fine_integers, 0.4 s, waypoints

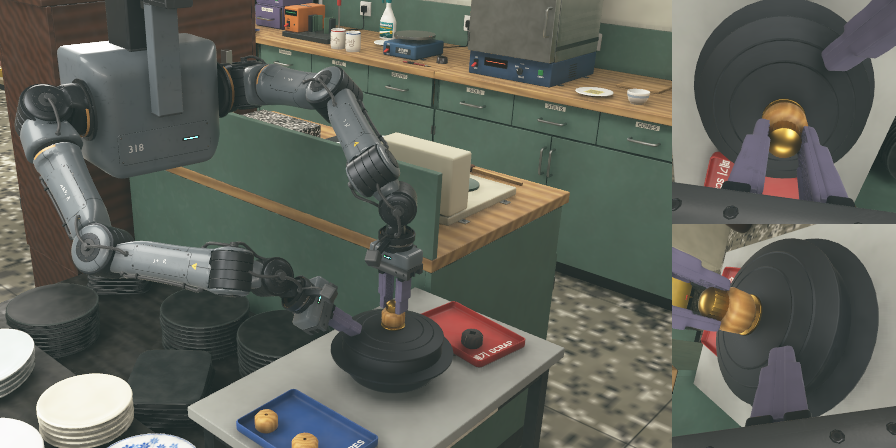R 636 98 125, 28 72 -63, 50 -67 -55, 0. L 664 178 166, 0 1 -100, -99 -15 0, 28. Base. Camera 1699 -789 921, -72 57 -39, 62 79 1
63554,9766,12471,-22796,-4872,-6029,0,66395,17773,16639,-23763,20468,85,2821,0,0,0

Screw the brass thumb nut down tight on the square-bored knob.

63456,9719,11682,-22954,-4757,-6023,117,66262,17812,16596,-18012,25719,174,3921,42,-35,2
